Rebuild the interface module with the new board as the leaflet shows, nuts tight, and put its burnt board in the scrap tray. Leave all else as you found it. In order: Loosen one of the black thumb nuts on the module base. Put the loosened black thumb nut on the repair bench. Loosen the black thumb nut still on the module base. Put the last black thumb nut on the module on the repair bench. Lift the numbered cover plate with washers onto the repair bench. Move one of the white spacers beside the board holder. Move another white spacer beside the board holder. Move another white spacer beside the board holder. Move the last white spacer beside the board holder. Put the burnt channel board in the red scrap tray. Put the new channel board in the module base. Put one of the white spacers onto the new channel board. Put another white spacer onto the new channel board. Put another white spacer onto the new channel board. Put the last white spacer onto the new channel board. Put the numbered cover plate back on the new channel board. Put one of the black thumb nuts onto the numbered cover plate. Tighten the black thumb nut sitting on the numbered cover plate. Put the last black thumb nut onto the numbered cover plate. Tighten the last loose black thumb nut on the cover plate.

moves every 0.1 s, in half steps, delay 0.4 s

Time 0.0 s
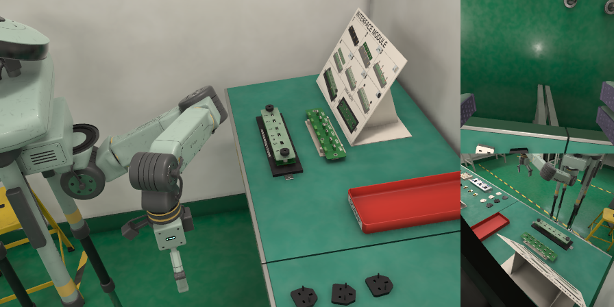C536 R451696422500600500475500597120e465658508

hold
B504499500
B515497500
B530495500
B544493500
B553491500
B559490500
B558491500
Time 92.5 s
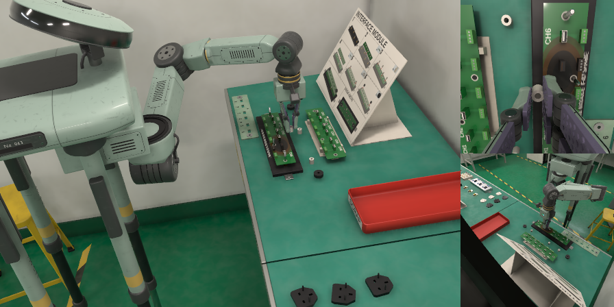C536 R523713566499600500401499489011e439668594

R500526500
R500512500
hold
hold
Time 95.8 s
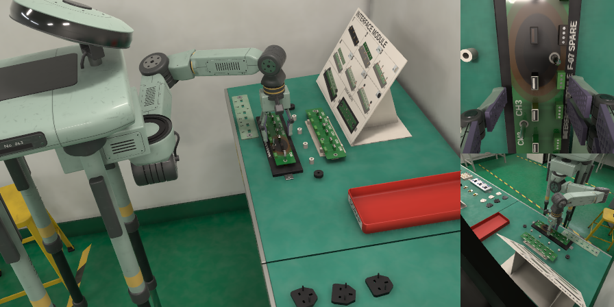C536 R510725575500600500401500489066e423676597

hold
hold
hold
hold
hold
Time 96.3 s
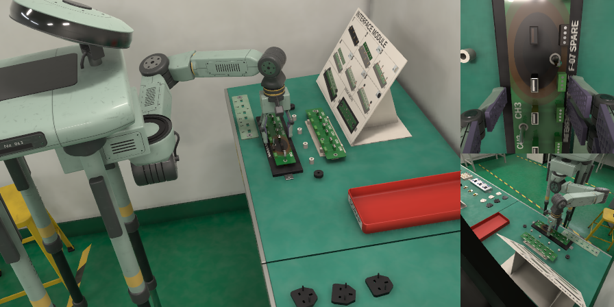C536 R510726575500600500401500489066e423676597

hold
hold
R500492500
R500480500
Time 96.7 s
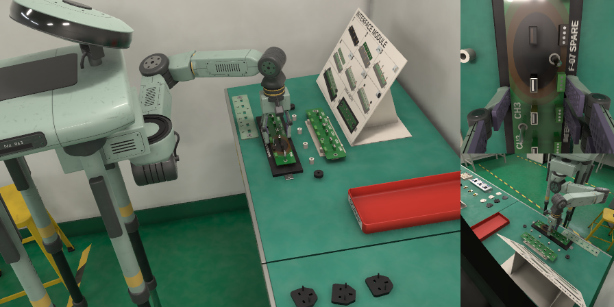C536 R510726575500600500401500489057e423676597

R500462500
R500442500
R512442489500494500500
R533458470500482500500
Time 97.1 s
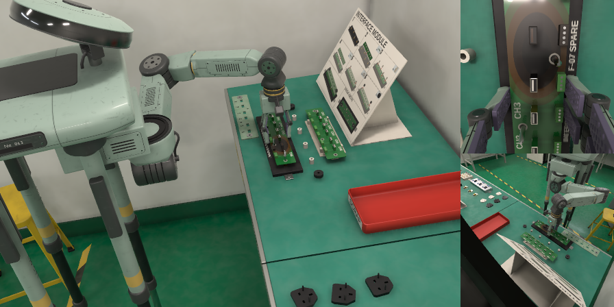C536 R510726575500600500401500489056e423676597

R556478445499470502500
R581492422500458500500
R593498408500454500500
R599500403500452500500
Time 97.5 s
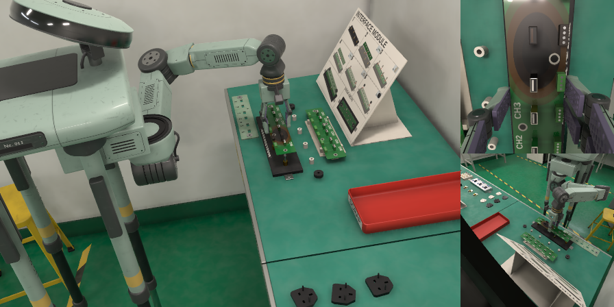C536 R511715574501600500401501487056e424671596

R601500402501450498500e620488460
R601500402500450497500e622504454
R599500403500450497500e613500443
R598500405500450497500
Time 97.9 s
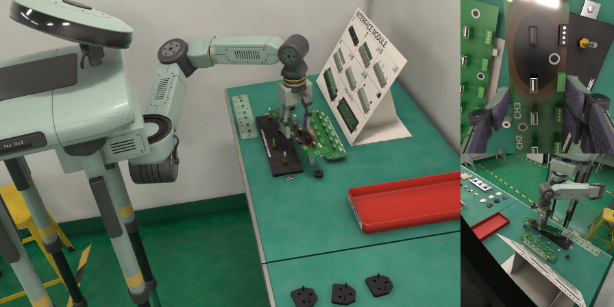C536 R527712559499600500408499460056e444663592

R597500404501452498500
R601500402500450497500
R601500402500450497500
R599500403500450497500
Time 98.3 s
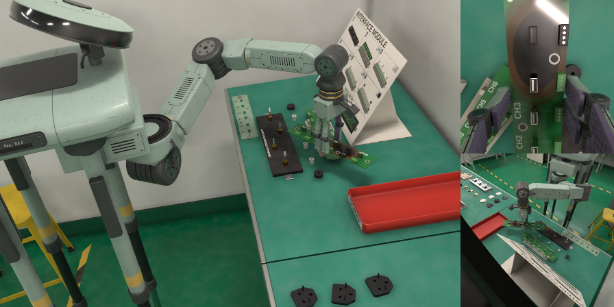C536 R548712538499600500430499429056e470661581

R599502403500450497500
R602502403501450498500
R590512414501454498500
R569532433501462496500
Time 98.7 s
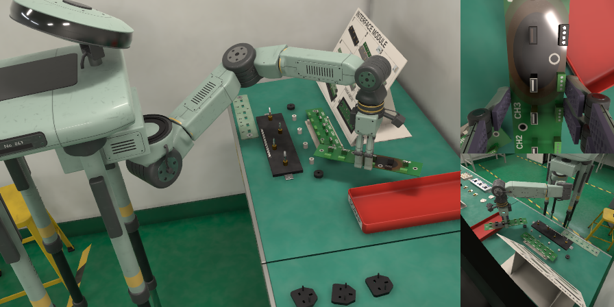C536 R570712517499600500460499408056e492660562

R543542461501472496500
R520540485501482498500
R506528500501490498500
R500512503
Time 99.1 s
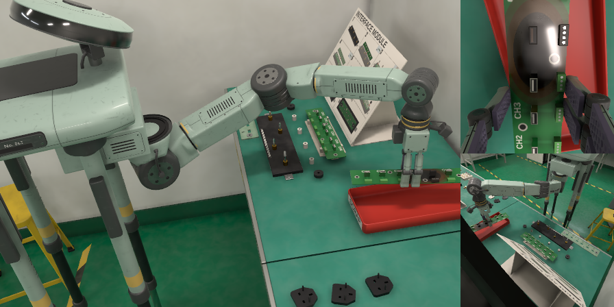C536 R590713497498600499495499400056e509665534

hold
R500500500
hold
R500512500
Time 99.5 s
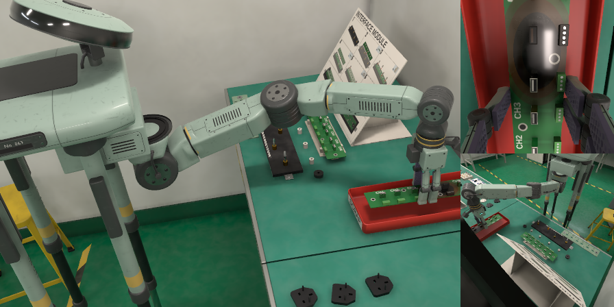C536 R596721492500600500510500401056e513670526

R500536500
R500550500
R500544500
R500526500
hold
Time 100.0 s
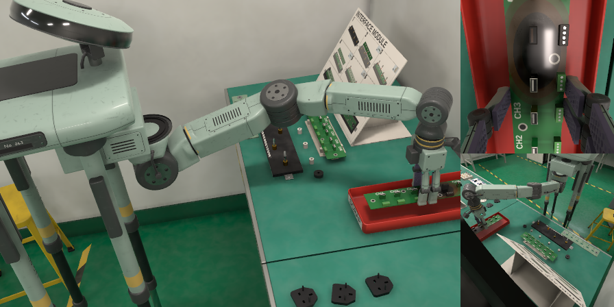C536 R596722492500600500510500401056e513670527

hold
hold
R500502500500498500510
hold
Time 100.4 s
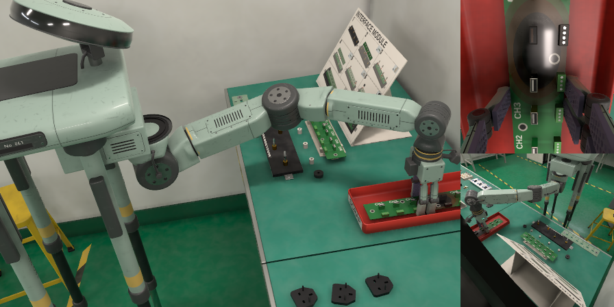C536 R596731492500600500510500401056e513674529

R500502500500500500500
hold
hold
hold
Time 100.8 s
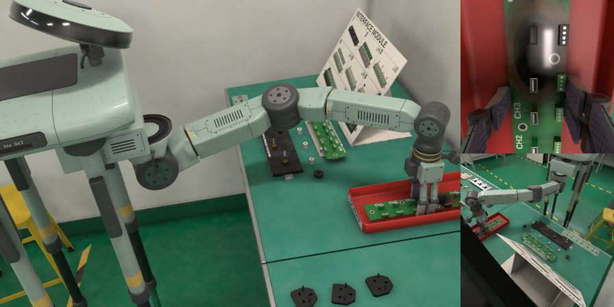C536 R596731492500600500511500401058e513674529

R500492500
R500476500
R500456500500502500500
R500440500500508500500
R493434512500518500500
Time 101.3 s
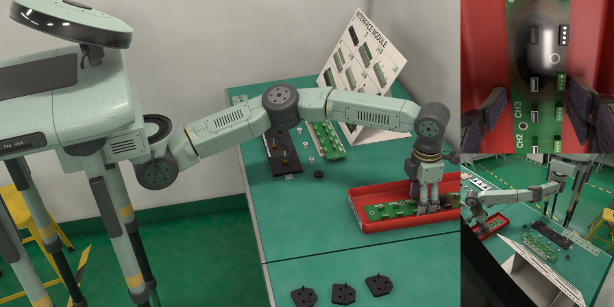C536 R596731492500600500511500401066e513674529

R479442534500528500500
R465460567500536500500
R450480597500546500500
R440494612499552502500
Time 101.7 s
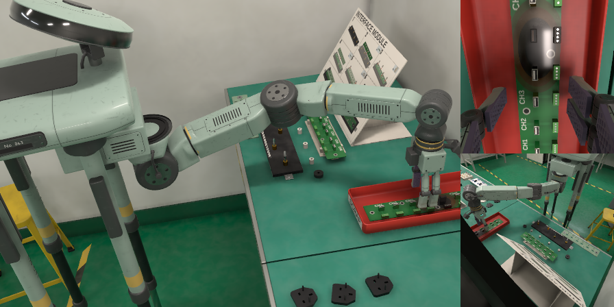C536 R596721492500600500507500400066e513671527

R435500618500554503500
R435500618500554503500
R435500618499554502500
R435502618499554502500
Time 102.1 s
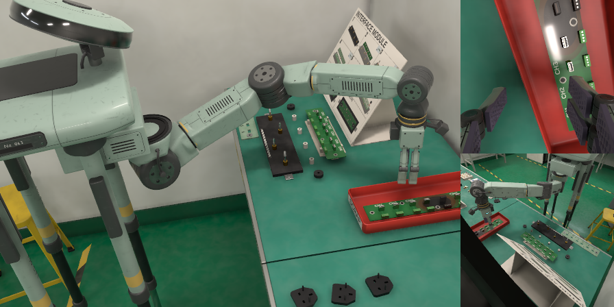C536 R587714508501600500477500403066e506664541

R434502622502556501500
R435502621502556501500
R434502619499554502500
R436502616499552502500
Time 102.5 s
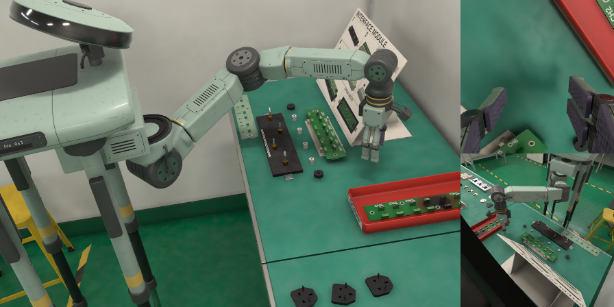C536 R573713533501600500441500419066e492663564

R435502621502554501500
R444512604502550501500
R456530578500542503500
R473540548500532503500
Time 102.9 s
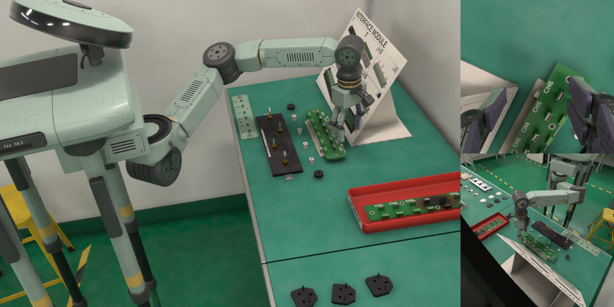C536 R559714558501600500414500449066e474665580

R490540521500520500500
R498530506500512500500
R500514500
hold
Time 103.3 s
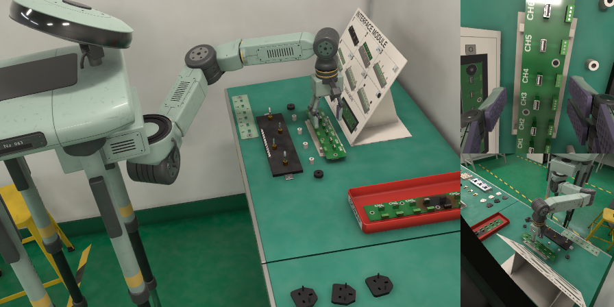C536 R548718578500600500402500481066e460669589

hold
hold
R498514499
R498526499
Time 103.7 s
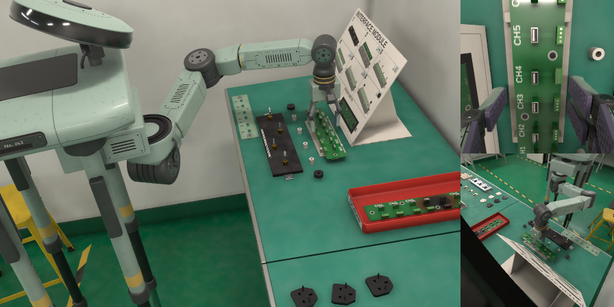C536 R547723579500600500401500489066e458673591

R499528502
R499520502500500500481
R500512500
hold
hold
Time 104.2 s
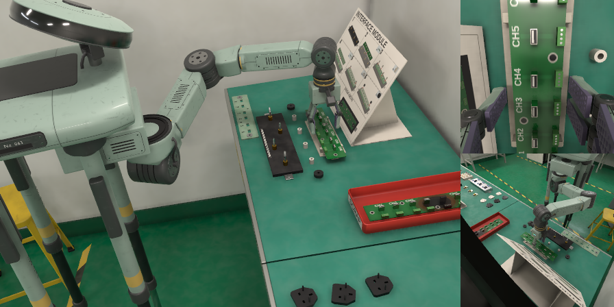C536 R547725579500600500401500488066e458674591

hold
hold
hold
hold
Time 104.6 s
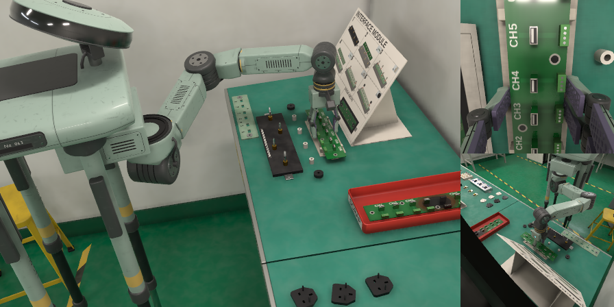C536 R547728579500600500401500488057e458675592

R500498500
R500490500
R497476500
R481452497
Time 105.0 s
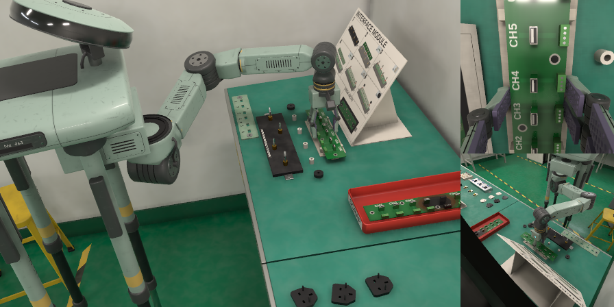C536 R547728579500600500401500488056e458675592

R459434497
R418442491
R384464489
R368484486
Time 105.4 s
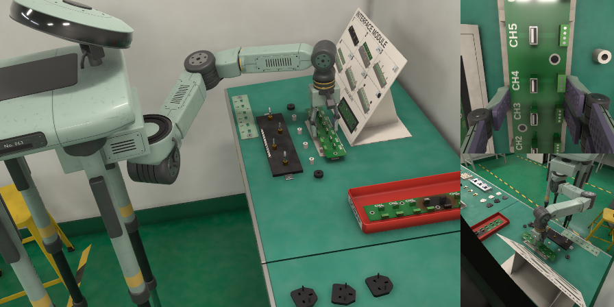C536 R547726579500600500401500488056e458674591

R377496485
R407508490
R443516494
R476514498
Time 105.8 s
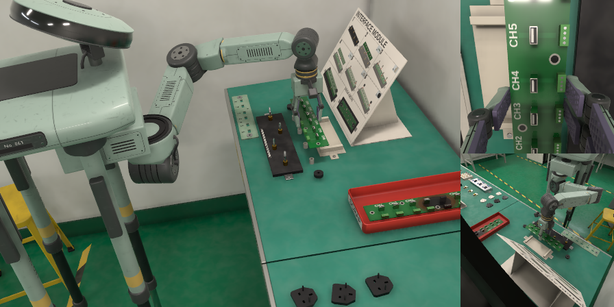C536 R531715577501600501401501488056e442668594

R493506499
hold
hold
hold
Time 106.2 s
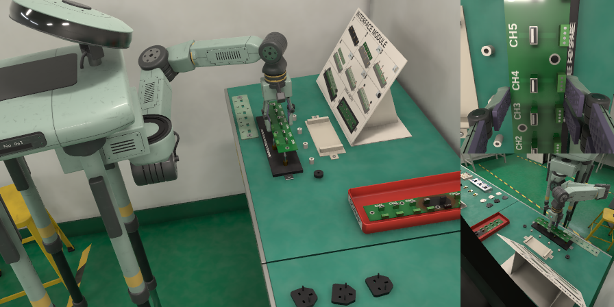C536 R511716575501600500401501488056e424669595

R500502500
R500508500
R500516500
R500528500
R500538500
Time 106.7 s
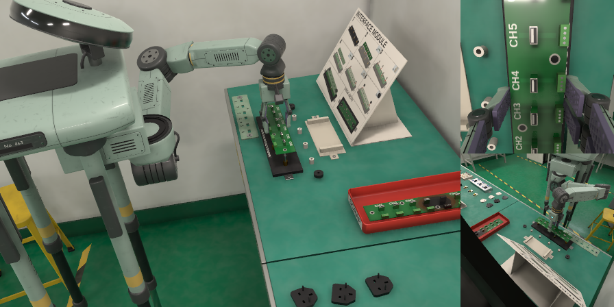C536 R510717575500600500401500488056e423669595

R500536500
R500528500
R500516500
hold
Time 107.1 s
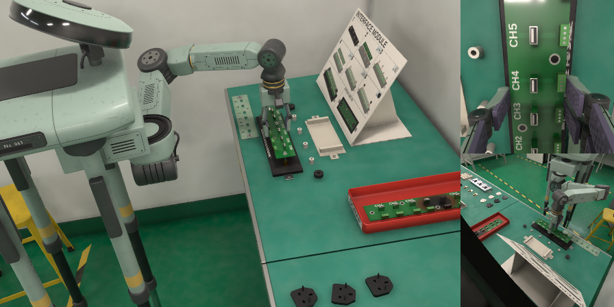C536 R510721575500600500401500488056e423671596

R500500500
hold
R500500500500500500510
hold
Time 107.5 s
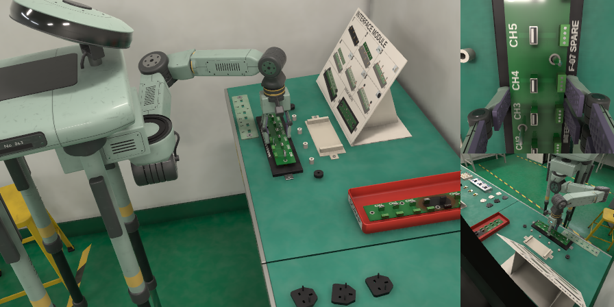C536 R510726575500600500401500488056e423674597

hold
hold
R500496500
R500480500
R503462500500500500460
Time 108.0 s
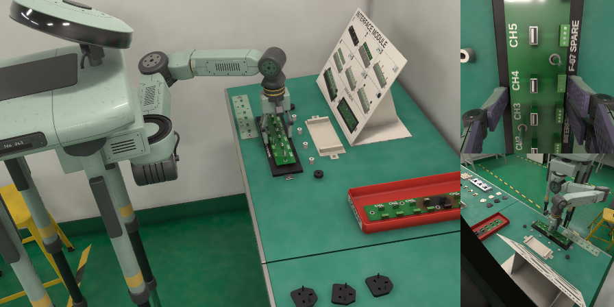C536 R510726575500600500401500488066e423674597

R518460494500500500460
R536472486500500500460
R562488476500500500463
R580502470
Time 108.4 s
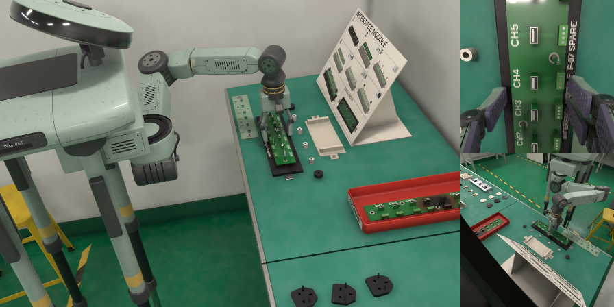C536 R510723575500600500401500488066e423673596

R577518471
R562530476
R536532488
R515528494
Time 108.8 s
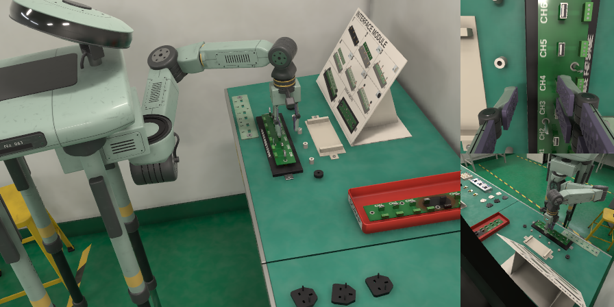C536 R520718571500600499401500488038e431670595

R503516500501500498500
R500506500
hold
hold
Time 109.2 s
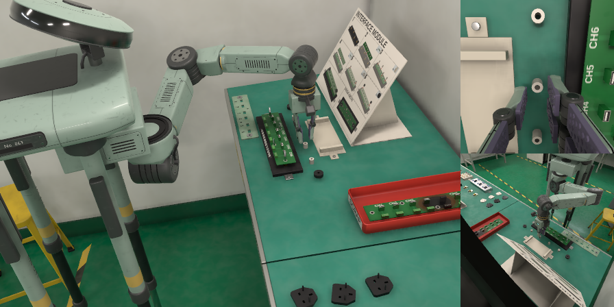C536 R531724567500600500401499488022e445671594

R498508499
R497516497
R498518499
R500514500500500500485
R500510500
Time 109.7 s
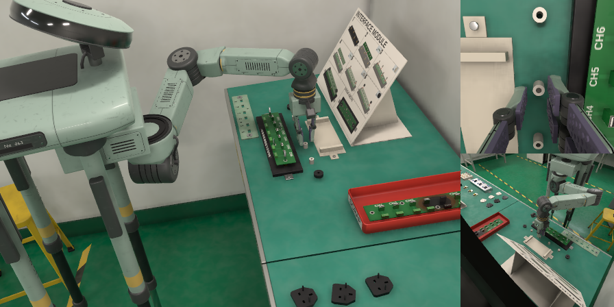C536 R531726567500600500401500488022e445672594

hold
hold
hold
hold
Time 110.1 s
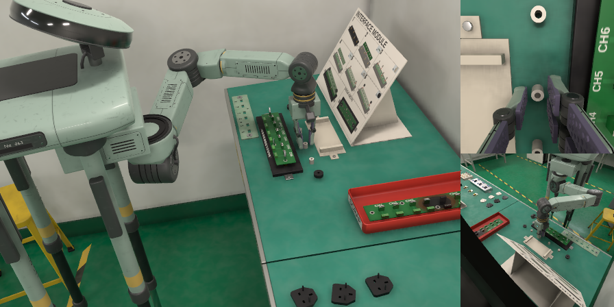C536 R531729567500600500401500488022e445674595

hold
hold
R500496500
R497474500
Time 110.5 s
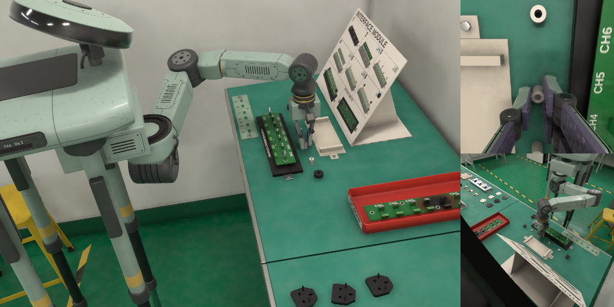C536 R531729567500600500401500488012e445674595

R493448499
R469428497
R441424495
R413448492
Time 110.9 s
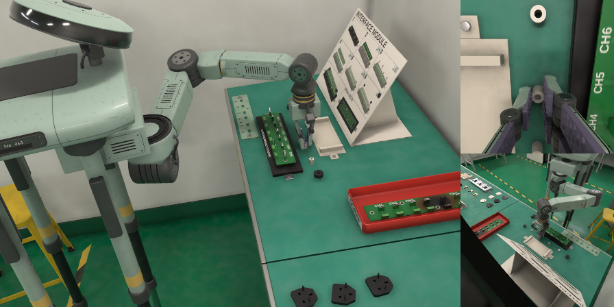C536 R531729567500600500401500488011e445674595

R400482489
R418506491
R450516494
R478514498
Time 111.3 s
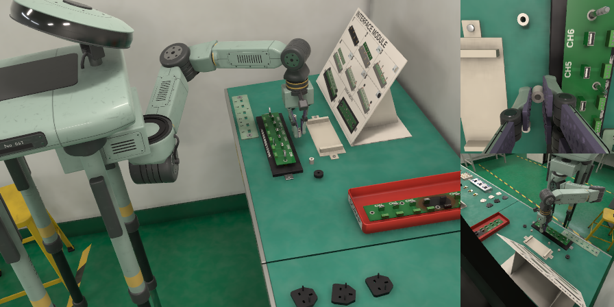C536 R524715566501600501401501488011e439667594

hold
R500500500
hold
hold
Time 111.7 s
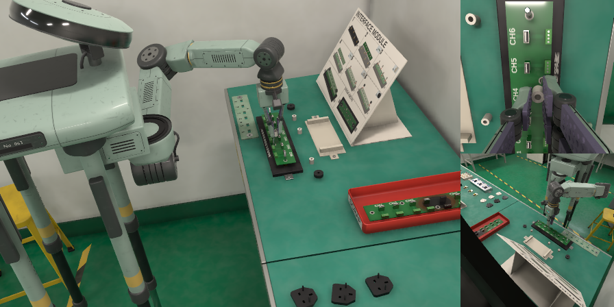C536 R508714564501600500401501488011e424668595

hold
R500504500
R500512500
R500522500
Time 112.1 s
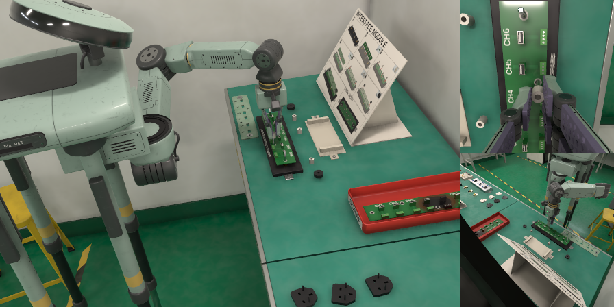C536 R507715564500600500401500488011e423668595

R500530500
R500534500e496506502
R500524500e496504502
hold
R500500500
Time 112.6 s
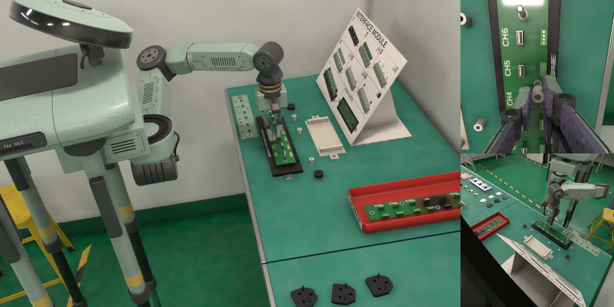C536 R507718564500600500401500488011e423669595

hold
R500500500500500500510
R500500500500500500509
hold
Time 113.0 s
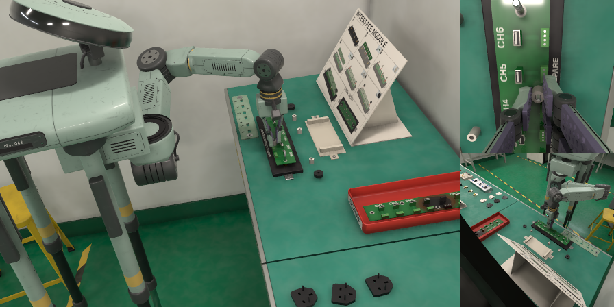C536 R507722564500600500401500488011e423670596

hold
R500496500
R500482500
R504466498500496500500
R517466489500476500500
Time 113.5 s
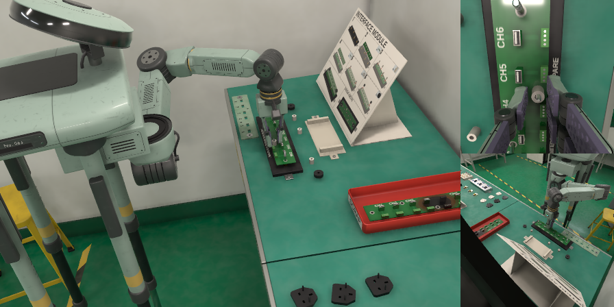C536 R507722564500600500401500488021e423670596

R533474476500450500500
R555486463500426500500
R570496454500414500500e581480487
R575504451500408500500e591502491
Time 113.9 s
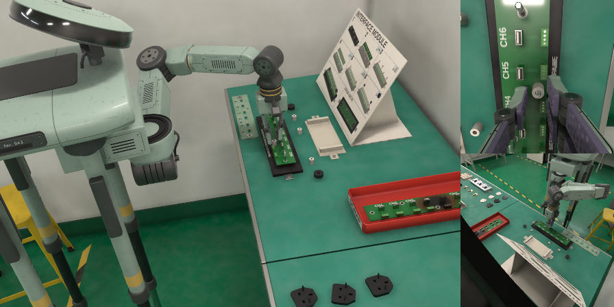C536 R507719564500600500401500487021e423669595

R574514450500406500500e589514491
R562528458500410500500e571504487
R548544467500418497500e551498486
R530544480500440497500e531516497
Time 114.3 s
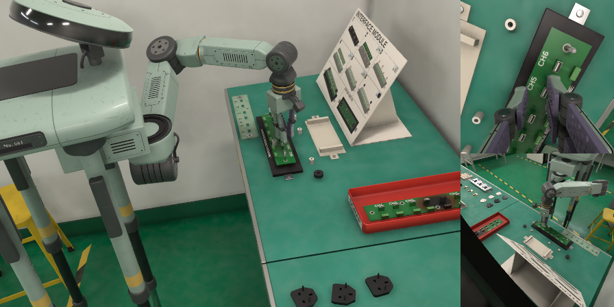C536 R518715557500600500418500442021e435661592

R511534493501464498500e516536509
R501520498500484500500e505530509
R500508500
hold
